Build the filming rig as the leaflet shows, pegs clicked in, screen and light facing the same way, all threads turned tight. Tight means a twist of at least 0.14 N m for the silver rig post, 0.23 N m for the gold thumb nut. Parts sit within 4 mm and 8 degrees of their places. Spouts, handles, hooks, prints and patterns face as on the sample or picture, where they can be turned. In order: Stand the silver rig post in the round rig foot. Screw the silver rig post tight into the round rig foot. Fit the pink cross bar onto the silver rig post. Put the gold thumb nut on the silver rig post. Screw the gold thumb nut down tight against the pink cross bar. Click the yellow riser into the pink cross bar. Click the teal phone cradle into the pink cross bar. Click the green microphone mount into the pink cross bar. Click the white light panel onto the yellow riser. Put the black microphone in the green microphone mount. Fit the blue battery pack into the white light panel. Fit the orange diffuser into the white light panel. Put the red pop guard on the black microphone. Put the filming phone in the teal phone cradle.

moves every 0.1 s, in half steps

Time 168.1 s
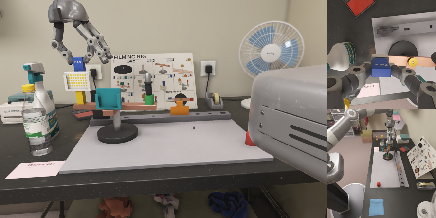C518 R427513434505599516600496492028t500472676i530595676m500524678r470598675e490451350

R501508499
R500508500
hold
hold
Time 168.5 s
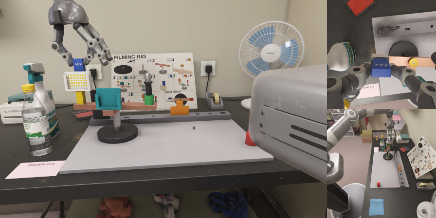C518 R427515434505599516600496493028t500472676i530595676m500524677r470598675e489451349

hold
R500510500t500517494i500501500m500474490
R500518500t500526489i500502499m500461481r500500499
R500522500t500528488i500501500m500459479
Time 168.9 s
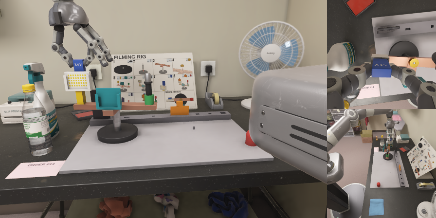C518 R427516434505598517600496493027t500474675i530596676m500524677r470597675e489451349

R501524501i500499500m500458479r500498500
R501526501r500498501
R500528500
R501528501
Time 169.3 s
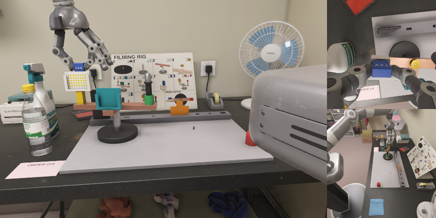C518 R427519434505598517600496493027t500474675i530595676m500524677r470595676e488452349

R503526500
R503520500
hold
hold
R503514500
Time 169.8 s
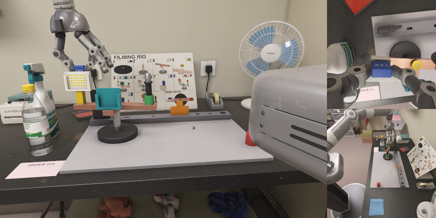C518 R427521434505599517600496493027t500474675i530595676m500524677r470595676e488452348

R504516501
R504516501
R504516501
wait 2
R504520501
R504522501
R504524501
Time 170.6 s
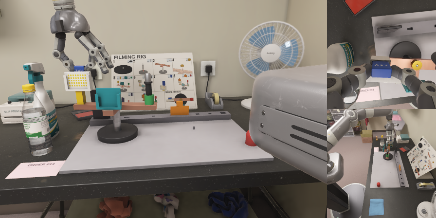C518 R428521434505598517600497493027t500474675i530595676m500524677r470595676e488452348

hold
R506524500
hold
hold
R504512501
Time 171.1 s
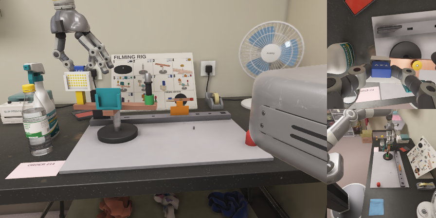C518 R428521434504598517600497493027t500473675i530595676m500523677r470595676e488451347

R504500501t500521492m500468486
R504498501t500507498m500488497
R504498501t500499500m500501500
R504496501t500498500m500502500
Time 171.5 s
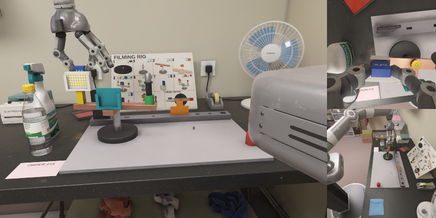C518 R428521434505599516600496493029t500471675i530595676m500524677r470595676e488452348

R503496503t500498500m500503500
R501490501t500497500m500504500
R501480501t500495500i500514493m500506500r500514492
R503462500t500495500i500517491m500506500r500517491
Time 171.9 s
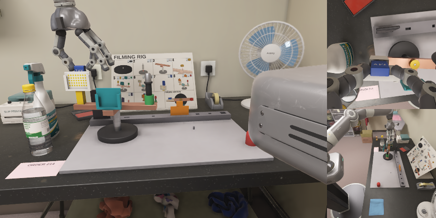C518 R428519435505599516600496493036t500468675i530595676m500528677r470595676e489451348

R507452501t500499500i500517490m500501500r500517490
R534466510t500502500i500515489r500514490
R563490520497498500500i500513490r500512490e509464484
R580514525494496500500r500510493e509466487
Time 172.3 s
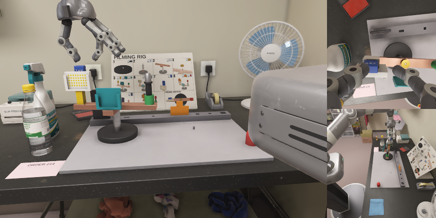C518 R435512437505599516600496493040t500466675i530619661m500530677r470618662e491445347

R586534528494494500500i500505496m500500501
R589544528496494499500r500503498
R589544528496496499500
R589544528494496500500i500501499
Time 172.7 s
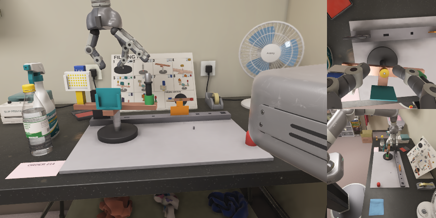C518 R455520443504599512600496498039t500467675i530624658m500530678r470625657e494439347

R589544528493496499500
R589544528494496497500
R589544528496494499500
R589542528494494500500
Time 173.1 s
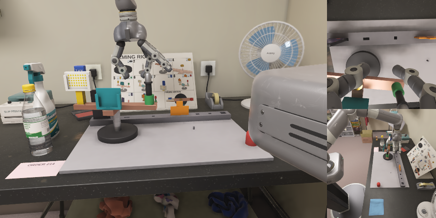C518 R474530450505600508600495502039t500467675i530624657m500530678r470625657e498437353

R589542528494496500500
R587544529496496499500
R586544528496494499500e521514539
R589544528496496499500
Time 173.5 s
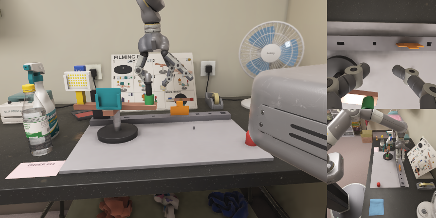C518 R493540456505600503600495506039t500467675i530624657m500530678r470625657e504438361

R589542528496496499500
R579540524496496499500
R566540520497498500500
R542534514
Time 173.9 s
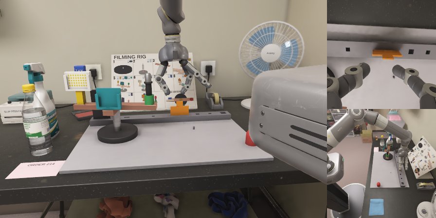C518 R511549462505600500599495509039t500467675i530624657m500530678r470625657e510442371

R521526506
R507514501
hold
R500500500
hold
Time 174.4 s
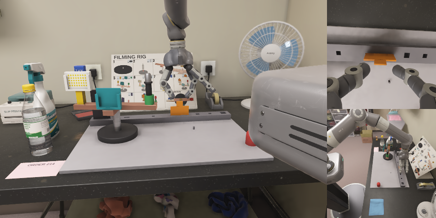C518 R514553463505600500599495509039t500467675i530624657m500530678r470625657e510443372

Rt500503501m500498500
R500508500t500502500i500499501m500495499r500499501
R499516499t500502500i500501500m500498500r500500499
R499522499r500500499
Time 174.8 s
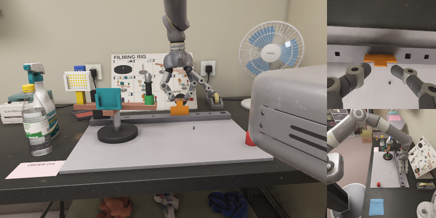C518 R514555462505600500599495509034t500469676i530625657m500527678r470624658e510444373

R500524500r500501499
R501522501
R500518500t500504500i500501499m500495500
R500510500t500505500
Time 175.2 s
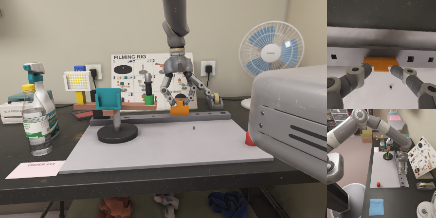C518 R513559462505600500599495509033t500470676i530623658m500527678r470625656e510446374

R500504500m500494500
Rt500504500m500494500
Rt500504500m500499499
Rt500499500m500498499
Rt500503499i500500499m500492497r500498502
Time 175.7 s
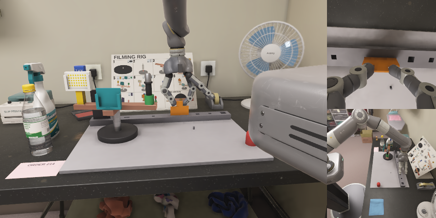C518 R513560462505600500599495509024t500475676i530623659m500522678r470625657e510447374

R500500500t500507498i500497503m500485495r500493506
R500490500t500511496i500493506m500481493r500493506
R500476500i500492506m500483494r500492506
R500456500t500511496i500492506r500492506
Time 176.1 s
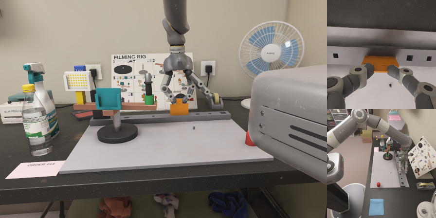C518 R513557462505600501599495509021t500475675i530616664m500519677r470618663e510445373

R499442499i500493505r500492506
R488424495i500493505r500492505
R474412490i500494504r500492505
R454410482500502500500i500497502r500492505
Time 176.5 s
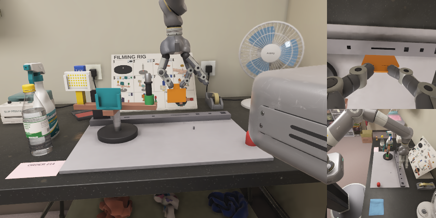C518 R511541461505600501600495509021t500475675i530607671m500520678r470608670e511437368

R438420475500504500500r500492505
R424434470499506499500i500499500r500492504e477486463
R415446468499506499500e472496466
R411452466499504499500i500498501r500496502e475498468
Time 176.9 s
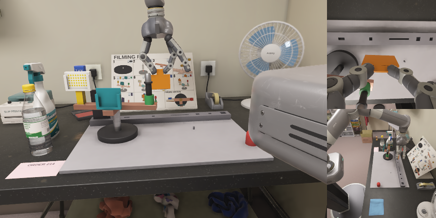C518 R492525454505600501600495504021t500475675i530605672m500520678r470598675e506433360

R411452466499504501500i500496502r500496501e479500472
R412452465499504501500e482500475
R410452465499504499500i500496502
R411452466499506499500i500496502
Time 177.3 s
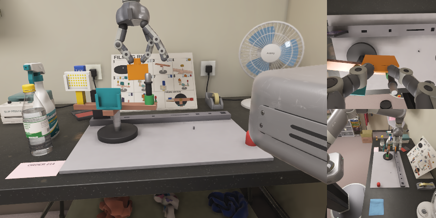C518 R472514446506600500600494501021t500475675i530601674m500519678r470594676e502433354

R412454465499506501500
R412454465499504501500
R412454465500504500500i500497501
R411454466500506500500
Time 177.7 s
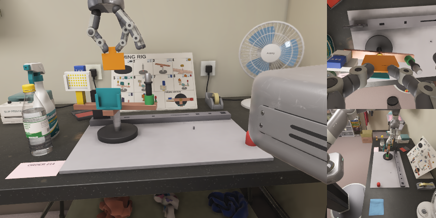C518 R455505439506600500600494497021t500475675i530598675m500520678r470594676e499436352

R414454466
R433466476499502501500i500498501
R451480482499502501500
R458484486499502501500
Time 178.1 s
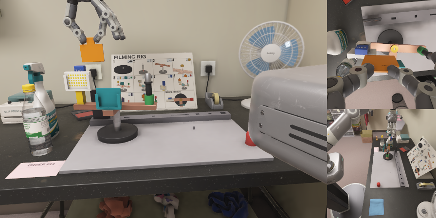C518 R439497432506600500600494494021t500475675i530595677m500519678r470594676e497443357

R460484484499502501500
R463492487499502501500
R471506490e519566562
R486510492e513540536
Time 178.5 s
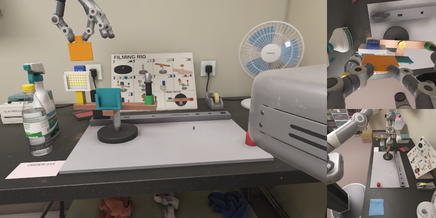C518 R431496429506600500600494493021t500475675i530594677m500519678r470594676e500455368

R496504496
hold
hold
hold
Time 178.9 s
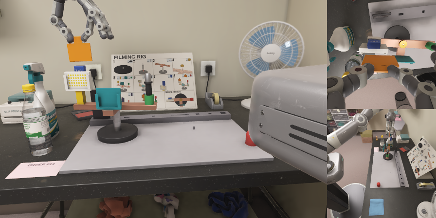C518 R431496429505600499600495493021t500475675i530594677m500519678r470594676e500457369

hold
R494506497e491492481
R490516496e482482464
R487520493501500501500e479478467
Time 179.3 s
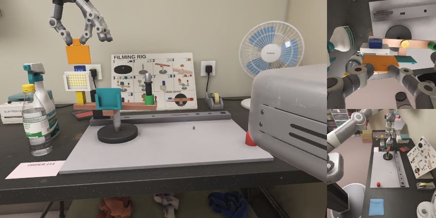C518 R430499428505600499600495493021t500475675i530594677m500519678r470594676e498455366

R486520492501502501500
R486518495
R487516496501500501500
R493510499501500501500
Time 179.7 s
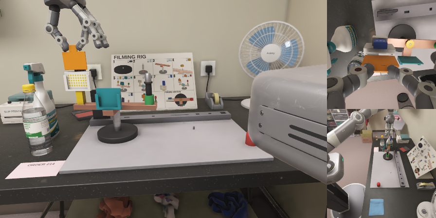C518 R427503427504600500600496492021t500475675i530594677m500519678r470594676e496454363

hold
hold
R500500500
hold
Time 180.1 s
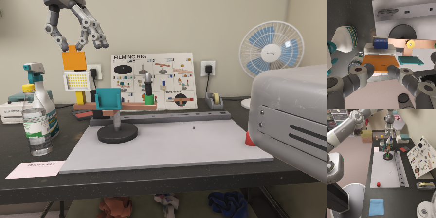C518 R427503427504600500600496492021t500475675i530594677m500519678r470594676e495453361

hold
hold
R501504501
R503506500
